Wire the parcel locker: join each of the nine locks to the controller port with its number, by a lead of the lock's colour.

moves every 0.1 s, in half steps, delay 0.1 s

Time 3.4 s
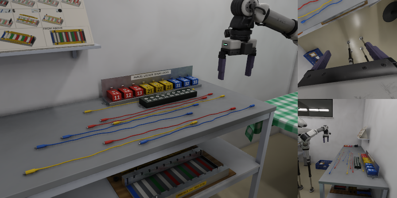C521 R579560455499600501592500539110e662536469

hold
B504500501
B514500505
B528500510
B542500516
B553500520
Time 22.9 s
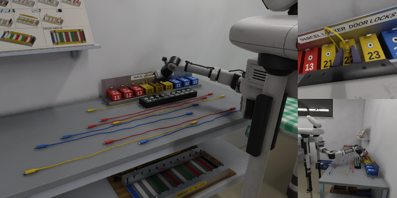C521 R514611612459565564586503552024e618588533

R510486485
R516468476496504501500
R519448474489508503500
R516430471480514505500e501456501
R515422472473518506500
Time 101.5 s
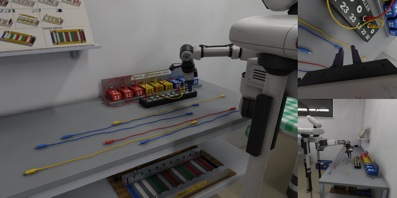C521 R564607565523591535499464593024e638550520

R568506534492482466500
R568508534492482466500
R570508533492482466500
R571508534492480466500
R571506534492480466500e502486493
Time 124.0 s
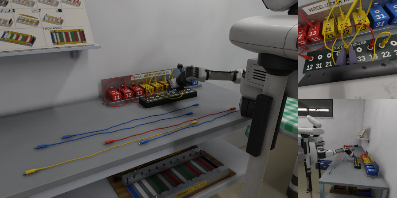C521 R532614581458558570585499552011e645583523

R498504504
R507498490e507490496
R509496486e509490495
hold
hold
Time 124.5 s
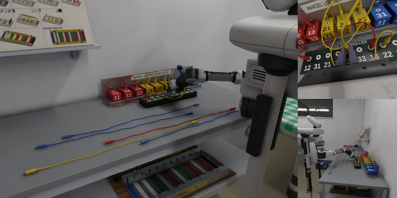C521 R532614581458558570585499552011e646582522

hold
hold
R494492503
R490486507499502499500
R486494508
R487508507
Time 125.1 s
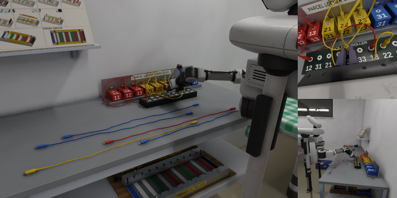C521 R531613582459558570586499551011e644581524

R497514494
R510510479
R521504469
R521500469e527498485
R513498485
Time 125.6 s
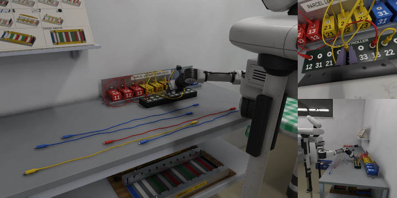C521 R532615578459558570586499551011e647582522

R503498503
R495500521
R491498528
R492498518
hold
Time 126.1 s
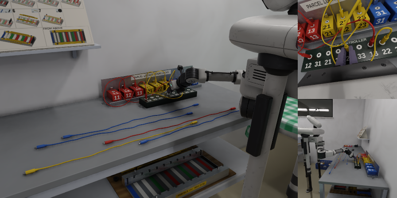C521 R532614581459559570586499551011e645582523

R500500500
hold
hold
R501506501
R501512501499498501500
R501518501
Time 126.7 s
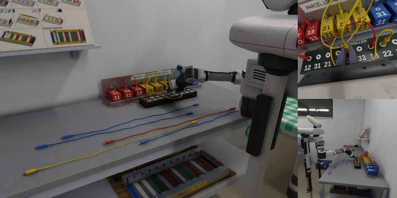C521 R532615581458559570586499552011e646583522

R500522500
R500526500e496506501
R500530500
hold
hold
